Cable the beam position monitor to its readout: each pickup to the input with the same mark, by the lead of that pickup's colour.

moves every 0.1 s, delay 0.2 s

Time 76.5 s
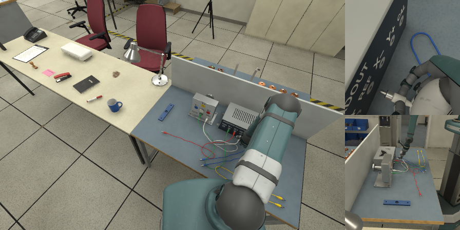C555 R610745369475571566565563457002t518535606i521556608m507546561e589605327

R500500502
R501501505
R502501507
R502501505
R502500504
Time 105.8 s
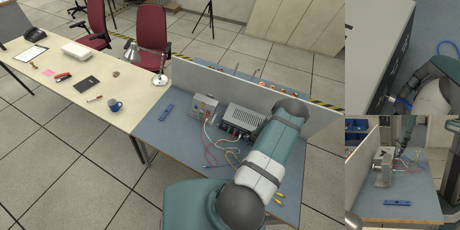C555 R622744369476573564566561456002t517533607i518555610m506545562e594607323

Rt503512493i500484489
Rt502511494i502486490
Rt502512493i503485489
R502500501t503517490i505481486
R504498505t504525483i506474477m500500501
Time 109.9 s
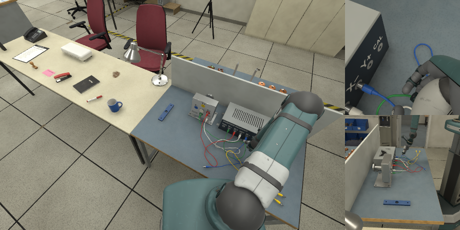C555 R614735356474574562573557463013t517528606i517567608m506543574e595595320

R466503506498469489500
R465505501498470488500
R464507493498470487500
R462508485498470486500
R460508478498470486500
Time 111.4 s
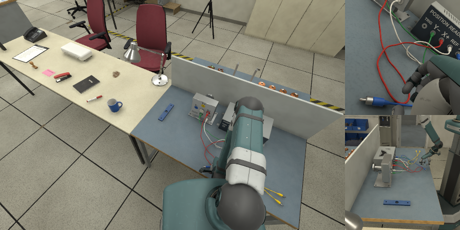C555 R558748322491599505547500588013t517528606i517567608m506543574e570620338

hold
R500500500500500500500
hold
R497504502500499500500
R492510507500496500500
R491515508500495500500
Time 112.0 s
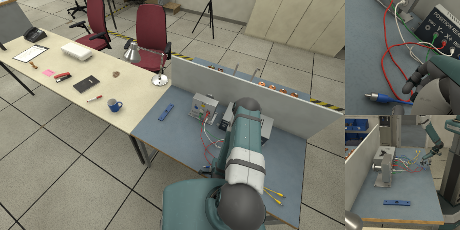C555 R557748322491599505545500589013t517528606i517567608m506543574e569622338

R493517506500496500500
R495516503
R498512502
R499507501
R499503500
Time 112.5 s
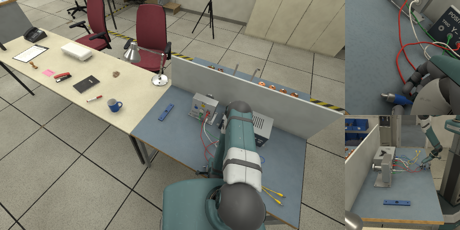C555 R554756325490599505540500592013t517528606i517567608m506543574e563628339

hold
R500501500
hold
Rt500504500i500495500
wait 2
Rt500502500i500495500
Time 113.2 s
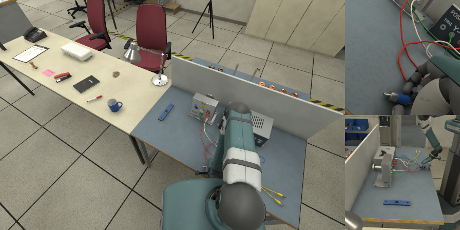C555 R554757325490599505540500592010t517529606i517565608m506543574e563630339

hold
Rt500498500i500495500
Rt500496500i500495500
hold
Ri501495500
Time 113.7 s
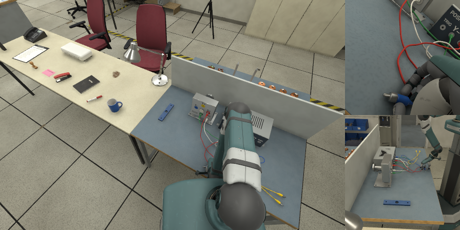C555 R554757326490599505540499592006t517531606i518560608m506543574e563630339

Ri500495500
Ri501495500
Ri501495500
Ri501495499
Rt500502500i500498499
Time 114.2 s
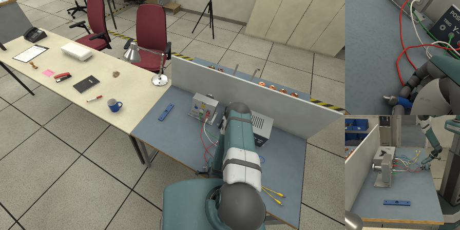C555 R554757326490599505540499592006t517528606i519555608m506543574e563630339

Rt500503499i500498498m500500498
Rm500500497
R500501499501504503500m500500497
R500500499503511508500m500500497
R500500498506516511500m500500497
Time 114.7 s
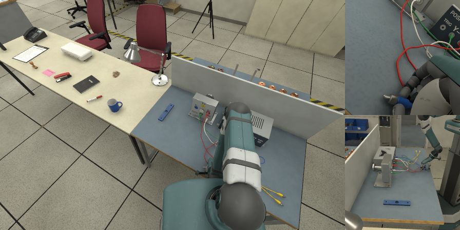C555 R554757326490599505540499591004t517530606i519554608m506543572e563630339

R500501498507518512500
R500501499508517512500
R501501500509516511500
R501501499510515510500
R500501499510513510500
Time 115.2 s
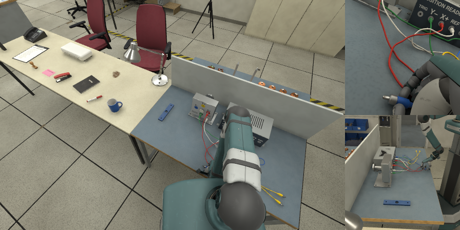C555 R553757326474594522565500576004t517530606i519554607m507543568e564635338

R500501499508510507500
hold
R500501500501501501500
R500501500
hold
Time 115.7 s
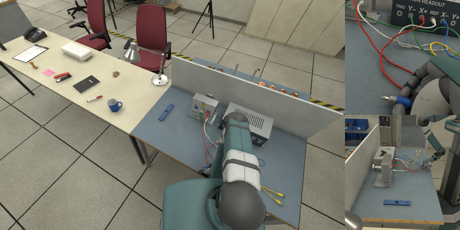C555 R553757326469587539577500564004t517530606i519554607m507543568e565642336

hold
R500492501500500501500t501506498i501494497
R499482504500501502500t502513495i503488493
R498475511500503505500t502519491i504482488m500501498
R496471519499505509500m500500497
R493471530498508514500t502518489i505481487m500500497
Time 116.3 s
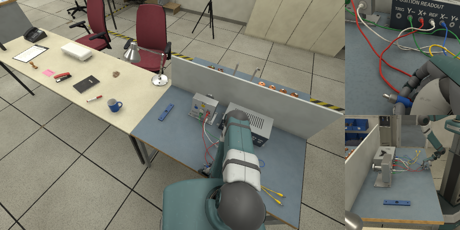C555 R552753327468586539578501563002t518532606i519554607m507543568e564639337

R490474538497510517500m500500497
R488478543496513519500
R487481546496515520500
R487484546495516519500m500501499
R487486546494517518500
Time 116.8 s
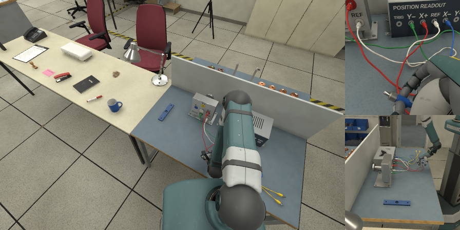C555 R548739344452577542584525549000t519534606i519554608m507544564e557613341

R487488546494518517500
R487490546494519516500
R487491545493519515500
R487492544492520514500
R487493545492520514500
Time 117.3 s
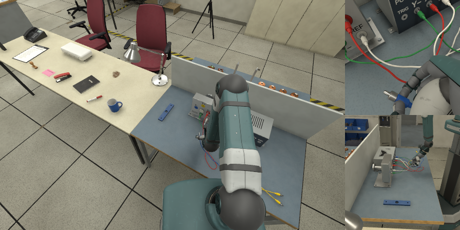C555 R540731370444564553580557517001t519534606i519555608m507545563e546595339

R487495545492521512500
R489496546492521511500
R491496547493521510500
R495498543494518508500
R500501537495514505500
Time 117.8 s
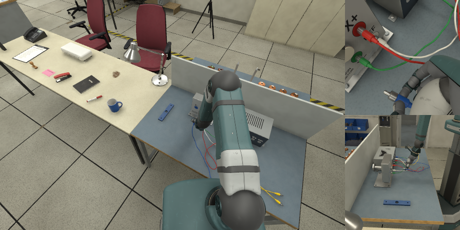C555 R533727395452559565563575479001t519534606i519555608m507545563e539592338

R504502530497510503500
R507502522499506502500
R505501511
hold
hold
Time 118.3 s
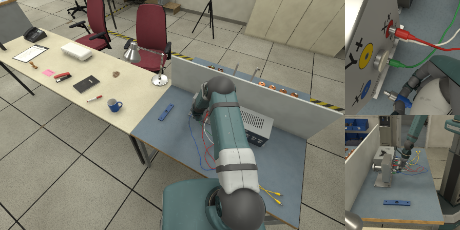C555 R534728414462560571548578459001t519534606i519555608m507545563e538599340

R501500499500500500500
hold
R500500500t501516490i505480486
R500501503502499500500
R499502508505497499500
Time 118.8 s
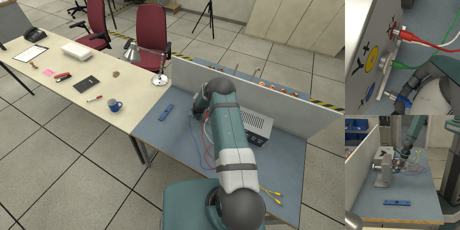C555 R534728415463560571548578459001t519534606i519555608m507545563e538599341

R500503509505497499500
R501502506
R503500505501500500500
R504499506
R503499505
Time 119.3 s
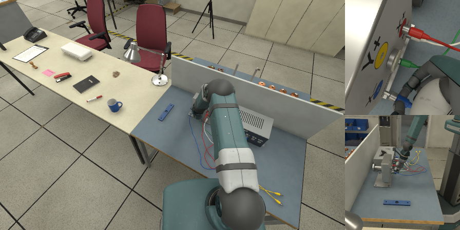C555 R534729418461557573550579465001t519534606i519555608m507545563e538602341

R502500503
R503499502500501500500
R503497501
R503496501
R503497502
